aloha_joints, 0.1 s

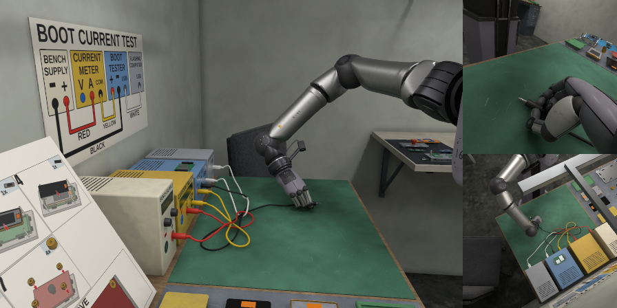R joints 125 72 15 93 143 76 87, 287 -320 820, -48 -2 -88, -4 100 0, 1, tips 15 28 90, 16 46 91, 5 37 58, -8 34 52. Torso joints 756. Base. Camera 557 522 1200, -8 -96 -26, -100 8 -1
[2.180, 1.254, 0.253, 1.624, 2.495, 1.324, 1.511, 0.01, 0.015, 0.028, 0.090, 0.016, 0.046, 0.091, 0.005, 0.037, 0.058, -0.008, 0.034, 0.052, 0.756, 0.000, 0.000, 0.000]

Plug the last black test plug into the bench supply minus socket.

[2.185, 1.256, 0.251, 1.626, 2.493, 1.326, 1.513, 0.00, 0.016, 0.035, 0.086, 0.017, 0.039, 0.087, 0.005, 0.037, 0.056, -0.008, 0.034, 0.050, 0.756, 0.000, 0.000, 0.000]
